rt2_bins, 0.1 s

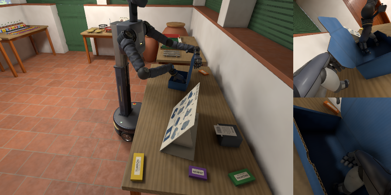R 510 -47 17, 0 0 -100, 87 48 1, 62, tips 15 7 124, 21 85 125, 4 84 125, -12 86 122, -28 88 109. L 626 183 119, 10 -46 -88, -20 86 -47, 31, tips 15 -24 125, 21 -70 125, 4 -70 125, -13 -71 121, -28 -73 110. Base. Camera 666 -1380 780, -28 77 -57, 94 34 0

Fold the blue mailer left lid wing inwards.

0 128 128 128 128 128 128 88 128 128 128 128 128 128 128 128 128 128 128 128 128 128 128 129 128 128 128 128 128 172 128 128 128 128 128 128 128 128 128 128 128 128 128 128 128 128 128 128
